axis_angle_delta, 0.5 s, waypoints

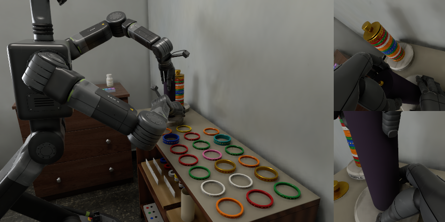R 524 109 45, -1 70 -71, 97 17 16, 96, tips 16 -12 121, 21 105 125, 4 105 125, -13 106 122, -28 103 103. L 529 113 188, -1 0 -100, -52 -86 0, 51, tips 16 -15 124, 21 -80 125, 4 -82 125, -12 -75 122, -27 -76 109. Base. Camera 119 -982 475, 32 89 -34, 94 -34 -1

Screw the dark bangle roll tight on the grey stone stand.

right position: -0.1 0.0 -0.5; rotation: -0.48 0.88 -0.01 0.6; thumb: -0.5 -0.2 -0.1; index: 0.0 0.0 0.0; middle: 0.0 0.0 0.0; ring: -0.2 -0.5 0.1; little: 0.0 0.0 0.0
left position: -0.2 0.0 0.0; rotation: -0.01 0.00 -1.00 62.3; gripper: 3.7; thumb: 0.0 -1.5 -0.2; index: 0.0 0.9 -0.1; middle: 0.0 0.6 -0.1; ring: 0.0 0.1 0.0; little: 0.0 0.0 0.0
base: 0.0 0.0 0.0
